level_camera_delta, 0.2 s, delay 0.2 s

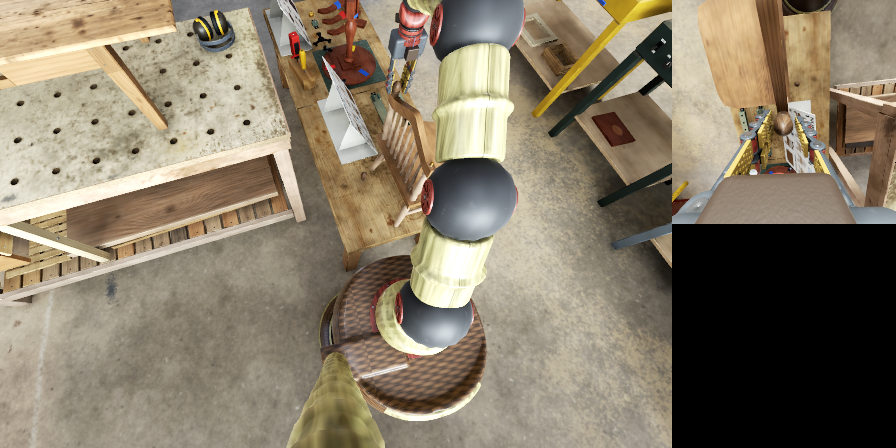R 198 720 756, 0 100 0, -97 0 -25, 36. Base. Camera 1236, 0 93 36, 100 0 0

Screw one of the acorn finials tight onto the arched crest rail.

R500500500500413501500
